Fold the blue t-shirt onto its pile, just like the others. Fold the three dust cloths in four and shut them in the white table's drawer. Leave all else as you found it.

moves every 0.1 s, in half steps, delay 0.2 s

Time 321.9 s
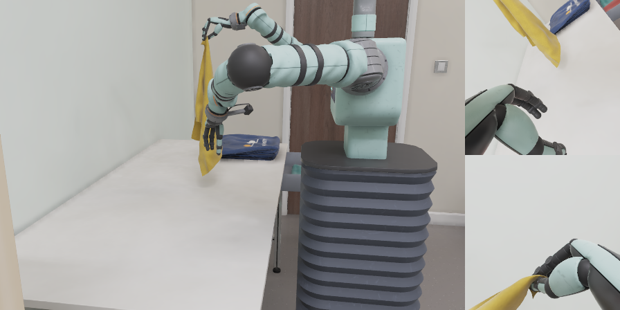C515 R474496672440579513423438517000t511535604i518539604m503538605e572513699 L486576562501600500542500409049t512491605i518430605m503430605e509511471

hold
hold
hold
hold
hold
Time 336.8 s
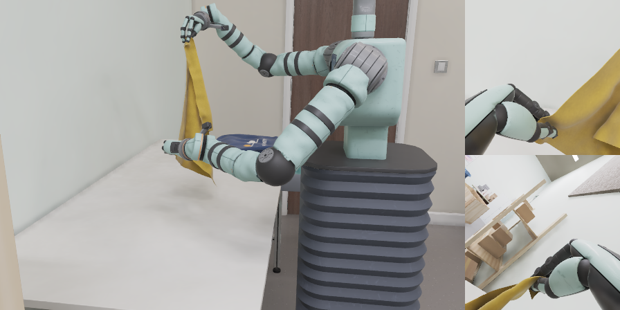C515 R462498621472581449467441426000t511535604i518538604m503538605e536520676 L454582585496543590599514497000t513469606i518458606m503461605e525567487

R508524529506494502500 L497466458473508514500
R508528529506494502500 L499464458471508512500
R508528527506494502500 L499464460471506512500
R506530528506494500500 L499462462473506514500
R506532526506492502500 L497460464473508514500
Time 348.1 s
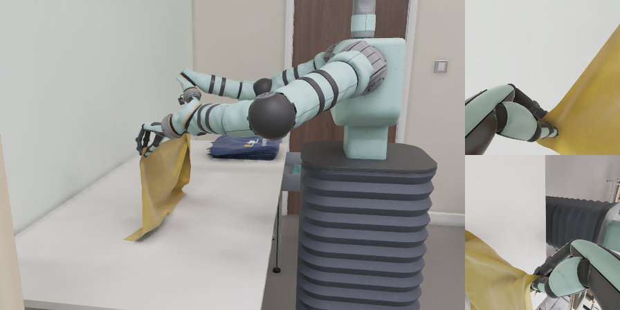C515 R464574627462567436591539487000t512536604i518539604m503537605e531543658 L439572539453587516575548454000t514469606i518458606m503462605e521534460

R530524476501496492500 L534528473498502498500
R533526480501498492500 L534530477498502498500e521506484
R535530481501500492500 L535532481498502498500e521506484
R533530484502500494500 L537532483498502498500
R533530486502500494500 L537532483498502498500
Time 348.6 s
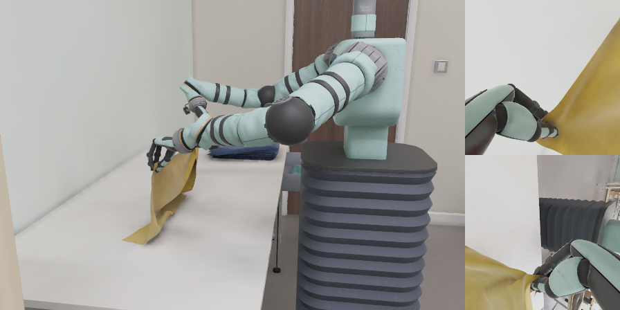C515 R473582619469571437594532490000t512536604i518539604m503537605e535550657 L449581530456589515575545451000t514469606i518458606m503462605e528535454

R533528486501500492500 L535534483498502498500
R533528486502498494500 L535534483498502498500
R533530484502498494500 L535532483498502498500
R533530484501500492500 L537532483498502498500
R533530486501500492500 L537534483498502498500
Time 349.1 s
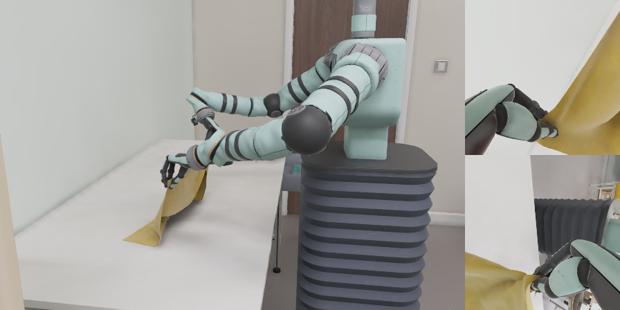C515 R482591614474574438596526491000t512536604i518539604m503537605e540558658 L458591525458590514574543449000t514469606i518458606m503462605e536539450

R535530485502500494500 L537534483498502498500
R535530487502500494500 L537532485500504498500
R535530487504500494500 L537532487500504498500
R535532489503502492500 L537534489498504496500
R535532489503502492500 L537534489498506496500
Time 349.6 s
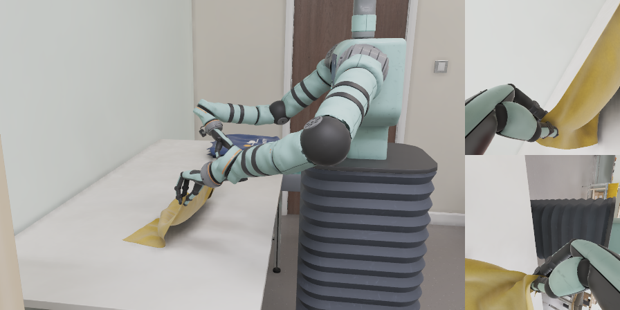C515 R491601609479577439598520491000t512536604i518539604m503537605e546564657 L468601520460590514574541447000t514469606i518458606m503462605e544544447

R535532489504502494500 L537532487498506498500
R537532489504504494500 L537532487498506498500
R537530489503504492500e525522488 L537532489500506498500
R535530489503502492500e523522486 L539534489500506498500
R535532491506502494500 L539534489498506498500
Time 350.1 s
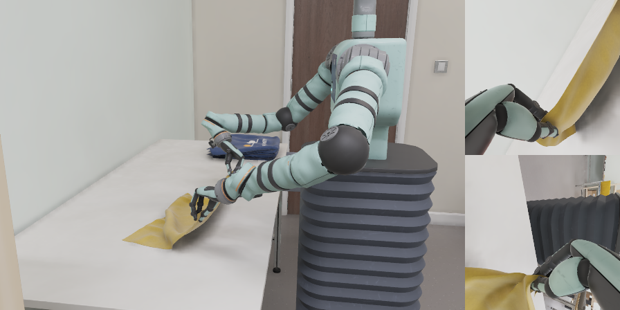C515 R500611606482580443598514489000t512536604i518539604m503537605e552570656 L478611517463592515572538442000t515469606i518458606m503462605e552548445

R537532489504502494500 L537534489498506496500
R535532491503502492500 L537532487498506496500
R535532491503504492500 L537532489498506498500
R535532489504504494500 L537532489500506498500
R535530489506502494500 L537532487500504498500
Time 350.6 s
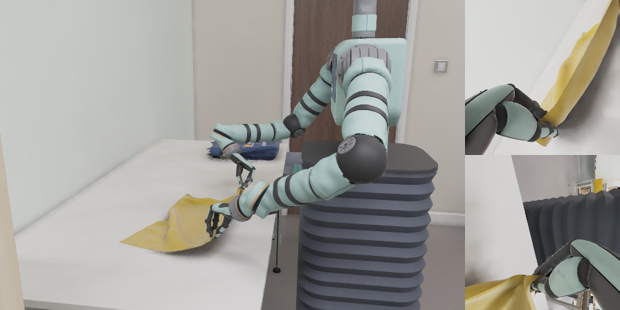C515 R510620603487583446599507488000t511536604i518539604m503537605e559576653 L489622514466593516570536438000t515469606i518458606m503462605e561552444

R535530489506502494500 L537532489498504498500
R533530491504502494500 L535530489498506496500
R526522496502502494500 L527522492
R518512497502502496500 L518514495
R508504499 L510504497500502500500
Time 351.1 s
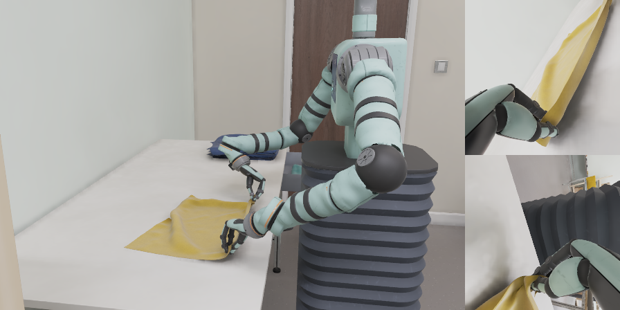C515 R519630600491586450599502485000t511536604i518539604m503537605e565580650 L499631511470594517567534434000t515469606i518458606m503462605e570556446

hold
hold
R500494502 L500494502
R500490504500500502500 L498490504
R496486506498500502500 L496486504
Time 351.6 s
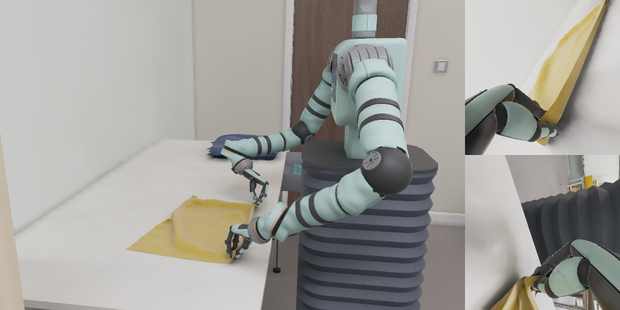C515 R521632599492587451599500485000t511536604i518539604m503537605e566581649 L501633510470594517567533433000t515469606i518458606m503462604e572558446

R494480506498500502500 L494480504500498502500
R491474509498498504500 L490472507500496502500
R487470511496498506500 L489466509500496502500
R485464513494498506500e495492512 L487462511e475476490
R483456515495498508500 L485456513500498504500e473474490
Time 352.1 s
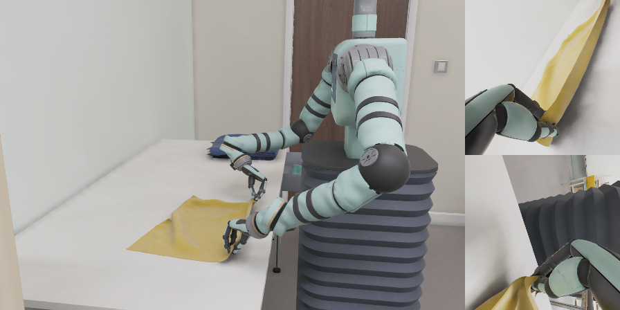C515 R520628600490586450599502485000t511536604i518539604m503537605e565580652 L499629511469594517568534435000t515469606i518458606m503462604e570555445

R479450518495498510500 L481450513500496504500
R477446518495496510500 L479444516500494504500
R475442518493496511500 L477438518500494504500
R473438520493498511500 L477436518500494504500
R471436520493498511500 L475436518500494506500
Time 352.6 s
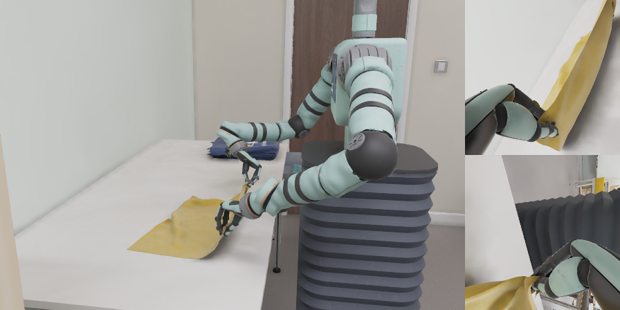C515 R514616604484582445599510488000t511536604i518539604m503538605e563576657 L494617514466593516569536437000t515469606i518458606m503462604e563548442

R471438520493496513500 L473436520502496506500
R470442522493496513500 L469438520502496504500
R466442523493496513500e479476512 L467440520500494504500
R462444523495498512500 L466442523500494504500
R462446525499500514500 L464444523502496504500
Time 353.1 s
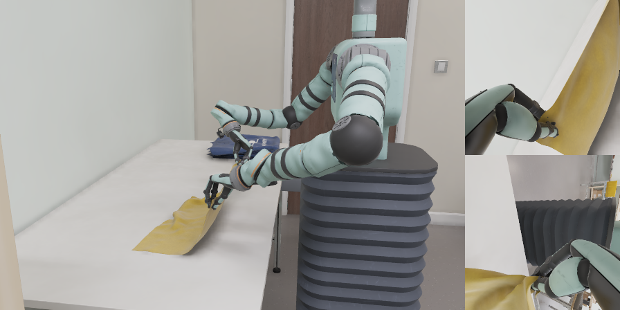C515 R505599609477576440597520490000t512536604i518539604m503538605e557569664 L486601519462591515571539441000t515469606i518458606m503462604e555541441

R460448525501502516500 L462446523504498504500
R458450525501502516500 L460448525504498504500
R458452525501502514500 L458450525502496504500e457488517
R458454525501502514500 L456450525502496504500e455484517
R456454525501502516500 L456450525504496504500
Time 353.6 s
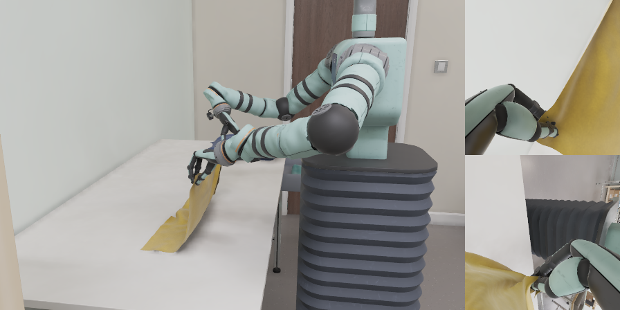C515 R492585615468572439594533489000t512536604i518539604m503538605e550561667 L474586526458590515572543445000t515469606i518457606m503462604e545537444

R456452527501502516500 L456450525
R456452527501502516500 L458450525502496502500
R456454525501500516500 L458450525504496504500
R456456525501500516500 L456452523504496504500
R454456525501502516500e473476484 L452454526502496504500
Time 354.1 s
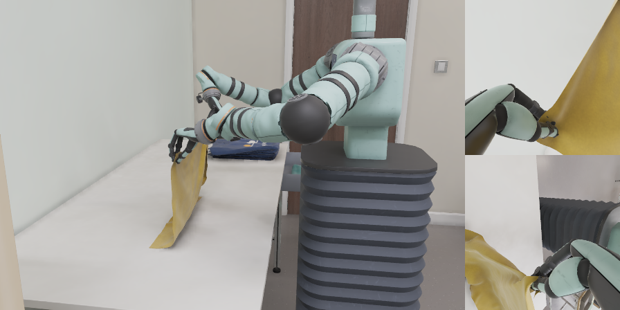C515 R479572622457567440588546488000t512536604i518539604m503537605e543553668 L461573533456588515573545449000t515469606i518457606m503463604e533533449

R450460526501504516500 L450458526502496504500
R448464528503504514500 L448460526502498504500
R448470528503504514500 L448464526502498506500
R448472528503504516500 L446468526504498506500
R448476526505504514500 L446474526504498506500
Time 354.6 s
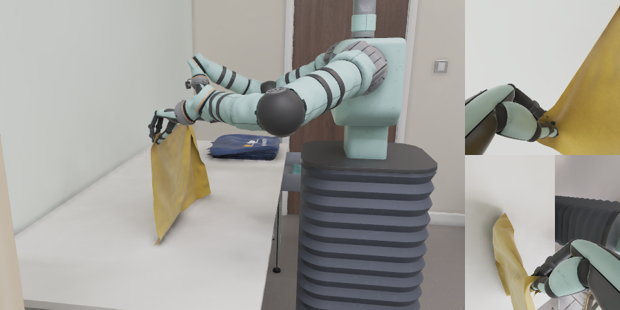C515 R464562629448562441581557488000t512536604i518539604m503537605e535545664 L447562540453587516573549453000t515469606i518457606m503463604e523531458

R450482524505504514500 L450478524
R455484521503504512500 L455480521502498504500
R461484521503506510500 L459482519502498504500e474494534
R467486516505504510500 L465484517502498504500e478492530
R473488514505504510500 L473486514500498504500
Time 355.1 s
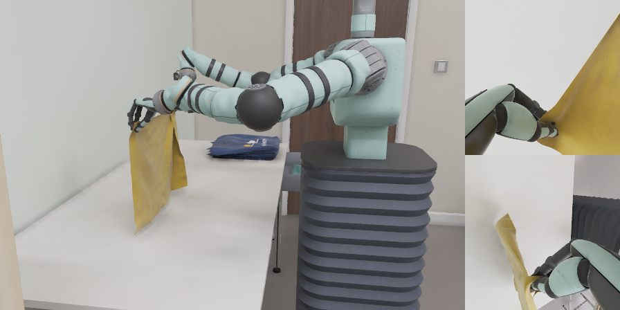C515 R449556636440556443574566487000t511536604i518539604m503538605e528535657 L431555546450585518572553455000t515469606i518457606m503463604e514531468

R481490511 L479488512
R487492509502502504500 L484492507
R492494507502502504500 L490494505502500502500
R496494504 L496494502
hold
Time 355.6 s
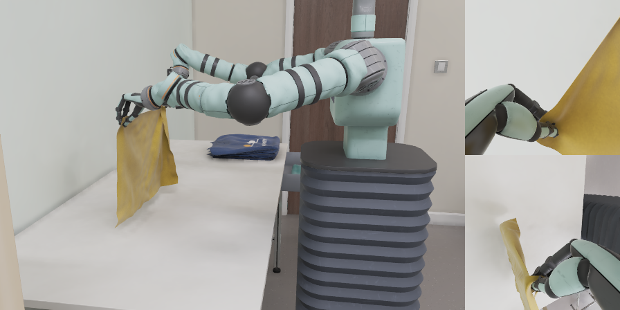C515 R441554640435554446569571487000t511536604i518539604m503538606e523527653 L423553550448584518572554456000t515469606i518457606m503463604e509529474

L502496500
R506496500
hold
hold
hold
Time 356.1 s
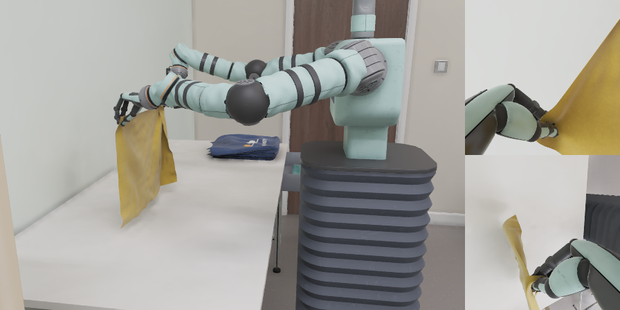C515 R439554640434554447569572487000t511536604i518539604m503539606e523526652 L422552551448583519571555457000t515469606i518457606m503463604e509529475

hold
hold
hold
hold
hold
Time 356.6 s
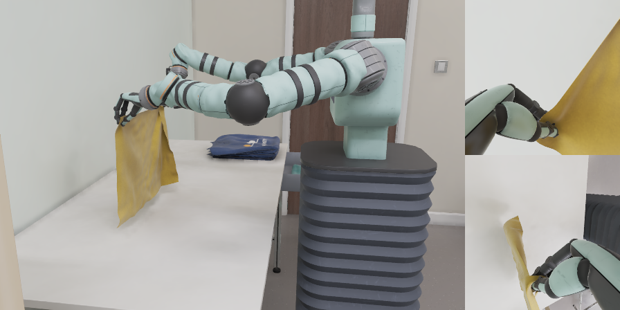C515 R439554640434554447569572487000t511536604i518539604m503539606e523525652 L422552551448583519571555457000t515469606i518457606m503463604e509529475

hold
hold
hold
hold
hold
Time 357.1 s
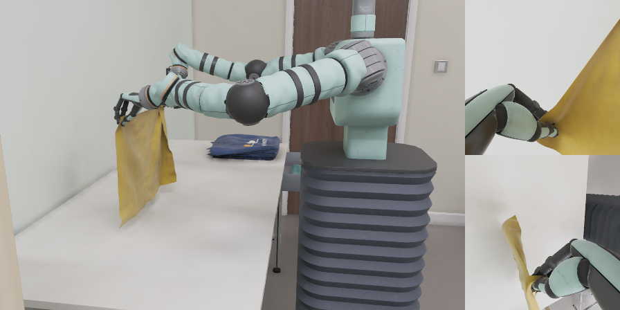C515 R439554640434554447569572487000t511536604i518539604m503539606e523526652 L422552551448583519571555457000t515469606i518457606m503463604e509529475

hold
hold
hold
R510498499 L506498498
R514502497 L510502497
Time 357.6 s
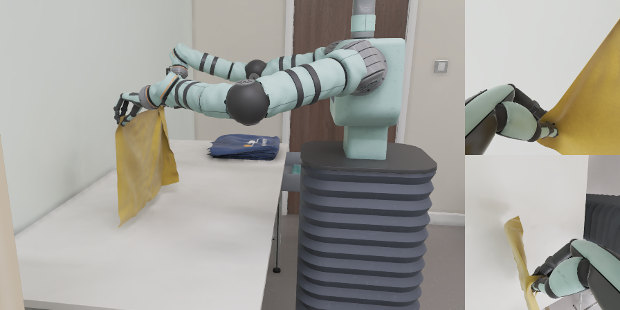C515 R439554640434554447569572487000t511536604i518539604m503539606e523526652 L422552551448583519571555457000t515469606i518457606m503463604e509529475

R520508495 L518506495
R527512492 L525510492
R535518489 L533514488498500498500
R543520485 L541516485
R549520482498498496500 L547518482500500498500
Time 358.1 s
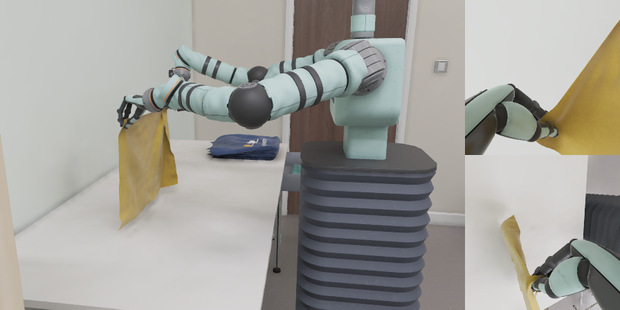C515 R443556639434554447569572487000t511536604i518539604m503539606e526533655 L425554549447583519571555457000t515469606i518457606m503463604e511531472

R549518480495496492500 L549516478
R549516478495496490500e521530506 L548514476500500498500
R549514478495496490500e521528506 L549516478
R549516478495496490500 L549516478500500498500
R551518478495496488500 L549518478
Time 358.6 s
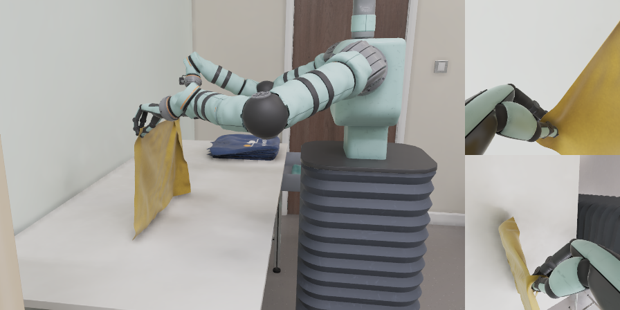C515 R455562634437555446572569487000t511536604i518539604m503539606e533546659 L437560544449584518572553456000t515469606i518457606m503463604e518534464

R549518478497496488500 L547518478498500498500
R547518480497494486500 L547518478498502496500
R547520480495494484500 L547522478498502496500e526494474
R545522481497496484500 L545524479498502496500
R543524481497496484500 L543526479498502494500
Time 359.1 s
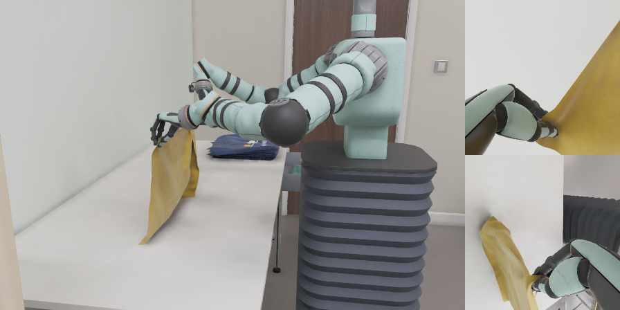C515 R468567628445560442578561488000t511536604i518539604m503539606e540552664 L450565538451585517573552456000t515469606i518457606m503463604e527537456

R543526481497496482500i496475483 L543528481498502494500
R541526483497496482500 L543530481496504494500
R541528483497496484500 L541532483
R539530485499496486500 L539534485498504496500
R539532487501498488500 L539534485498504496500
